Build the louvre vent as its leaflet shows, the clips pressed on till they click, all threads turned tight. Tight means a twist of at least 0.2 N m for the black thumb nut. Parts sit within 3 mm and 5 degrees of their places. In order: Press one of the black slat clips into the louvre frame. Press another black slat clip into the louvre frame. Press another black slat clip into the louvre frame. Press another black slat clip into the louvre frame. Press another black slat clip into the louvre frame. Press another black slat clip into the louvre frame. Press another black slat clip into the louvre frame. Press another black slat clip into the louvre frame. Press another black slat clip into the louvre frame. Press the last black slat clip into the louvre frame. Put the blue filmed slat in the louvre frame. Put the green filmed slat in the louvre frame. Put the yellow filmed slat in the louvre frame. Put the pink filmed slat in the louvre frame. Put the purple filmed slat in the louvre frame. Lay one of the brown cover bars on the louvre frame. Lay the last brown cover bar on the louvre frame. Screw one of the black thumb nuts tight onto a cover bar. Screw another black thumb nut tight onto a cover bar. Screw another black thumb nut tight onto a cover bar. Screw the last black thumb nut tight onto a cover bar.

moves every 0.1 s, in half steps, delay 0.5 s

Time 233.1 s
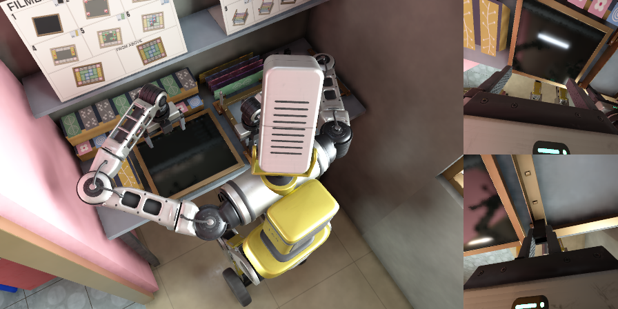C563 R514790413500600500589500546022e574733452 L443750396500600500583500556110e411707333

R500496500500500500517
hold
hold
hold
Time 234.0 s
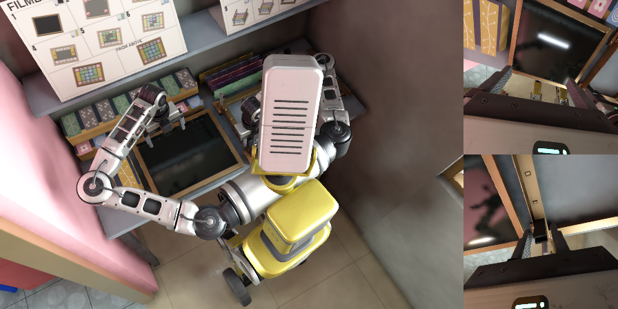C563 R514790413500600500589500546039e574733452 L443750397500600500583500556110e411707333

R506418508
R519418529
R534430548
R547462567
R554492579
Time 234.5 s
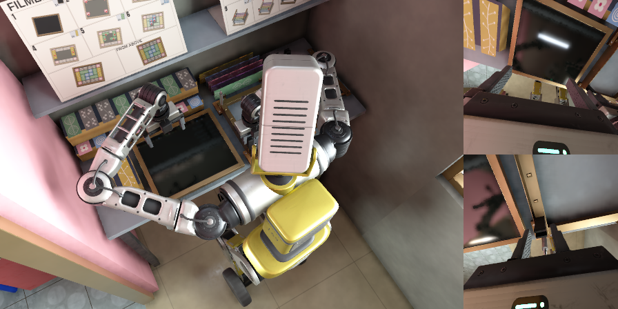C563 R514784413500600500589500546039e574731453 L443750397500600500583500556110e411707333

R559512584
R559520584
R559524584
R559524585
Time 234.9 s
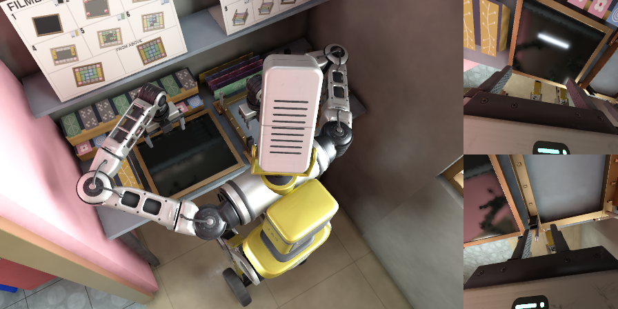C563 R519767420499600500589501546039e581723452 L443750397500600500583500556110e411707333

R559524584
R559522584
R559522584
R559522584
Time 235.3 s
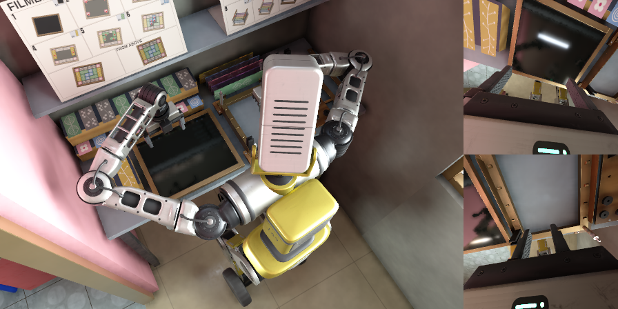C563 R531770438499600500589501546039e600725448 L443750397500600500583500556110e411707333

R557524584
R556522582
R554520579
R549518572502498499500
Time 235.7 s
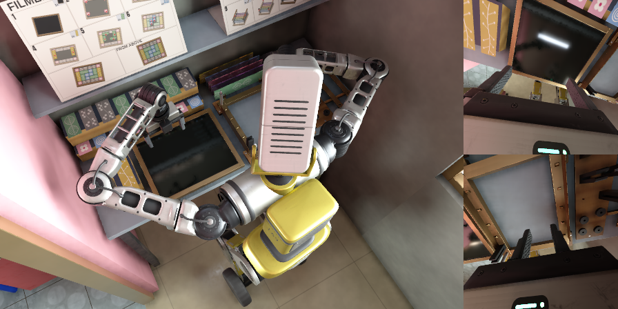C563 R544775456499600500589501546039e613727441 L443750397500600500583500556110e411707333

R538516556
R524510535
R512504517
hold
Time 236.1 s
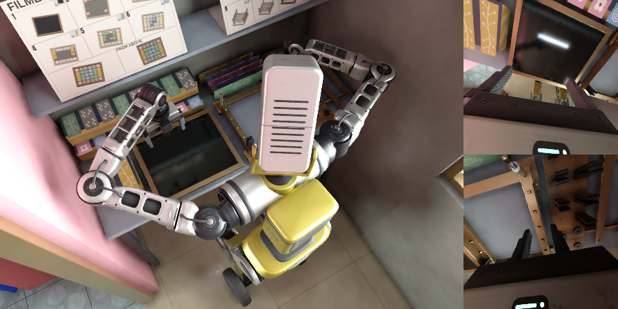C563 R556780473500600500589501546039e618728437 L443750397500600500583500556110e411707333

hold
hold
R500512500
R500526500
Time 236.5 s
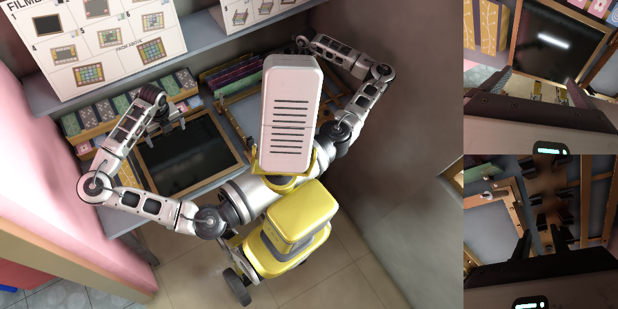C563 R563783483500600500588500547039e619728437 L443750397500600500583500556110e411707333

R500538500
R500540500
R500534500499500498500
R502526499
R500514500
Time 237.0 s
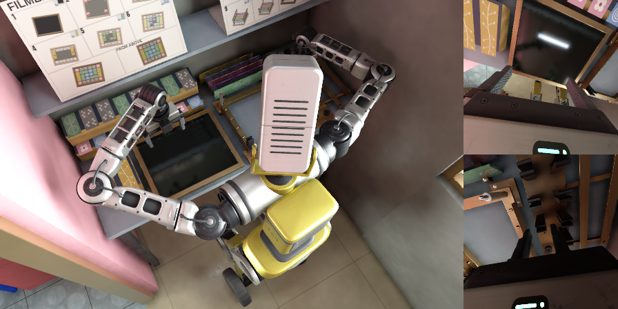C563 R564784484500600501588500547039e619729437 L443750397500600500583500556110e411707333

R502506499
hold
R500500500500500500462
hold
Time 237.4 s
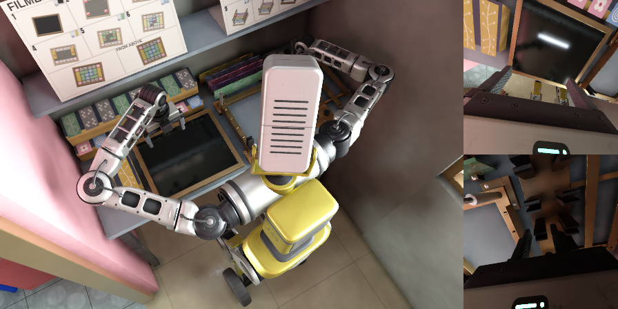C563 R564791484500600500588500547039e618730437 L443750397500600500583500556110e411707333

hold
hold
hold
hold
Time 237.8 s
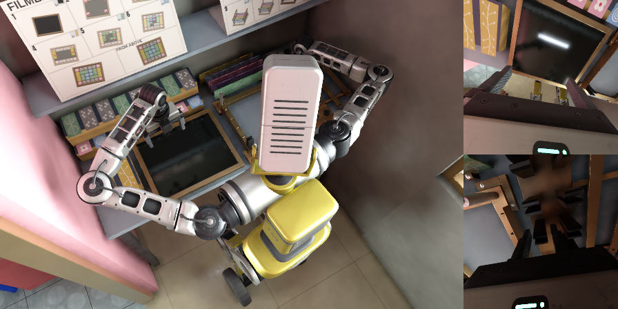C563 R564793484501600500588499547039e618731437 L443750397500600500583500556110e411707333

R500480500
R497458497
R483440481
R465434461e497480503 Le502500499
R447438445
R438448433
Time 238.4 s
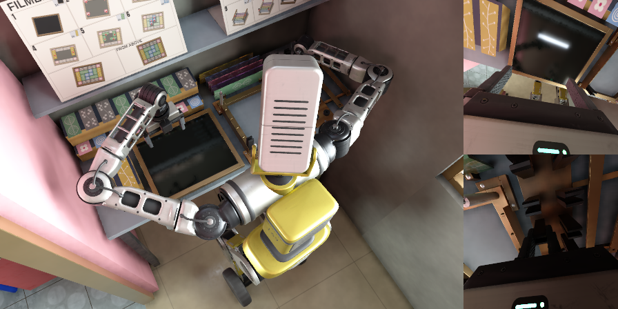C563 R564793484501600500588499547022e618731437 L443750397500600500583500556110e411707333

R432460425498500501500
R429466424
R427472423
R426478421
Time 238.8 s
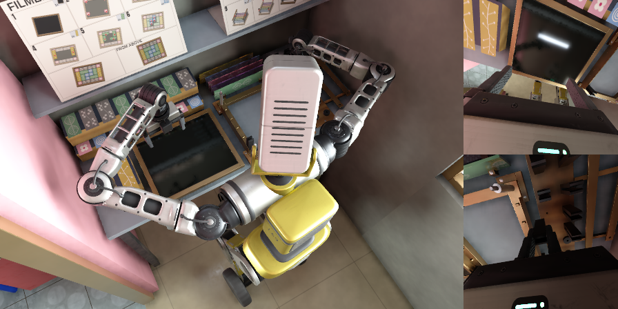C563 R560782480501600500588499547022e618728438 L443750397500600500583500556110e411707333

R426486421
R426490421e436488528
R426494421
R426498421
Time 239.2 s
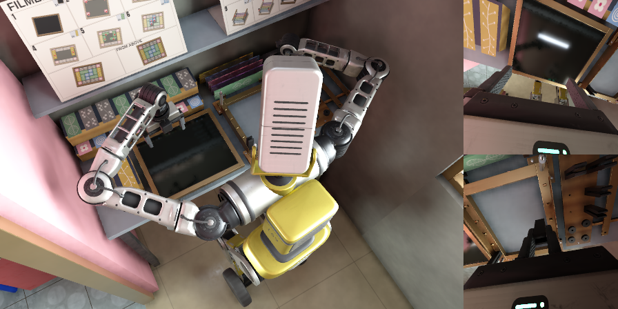C563 R546773465500600500588500547022e613726441 L443750397500600500583500556110e411707333

R426504421
R429514422501502502500
R438534433
R453552448
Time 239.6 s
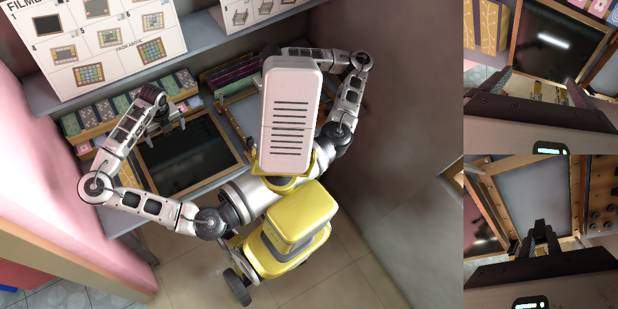C563 R530769448500600500588500547022e601725447 L443750397500600500583500556110e411707333

R475554472
R489544490
R497524499
hold
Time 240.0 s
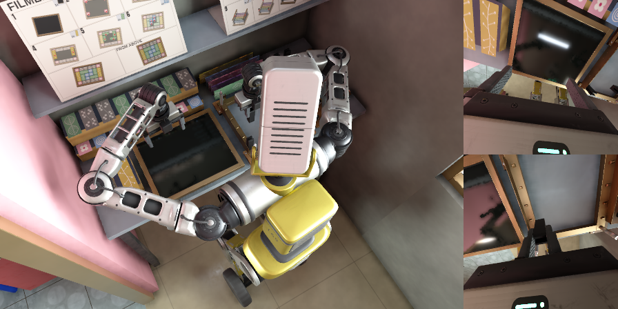C563 R513771429500600501589499546022e583724452 L443750397500600500583500556110e411708333

hold
hold
R502514499
R501528497498498501500
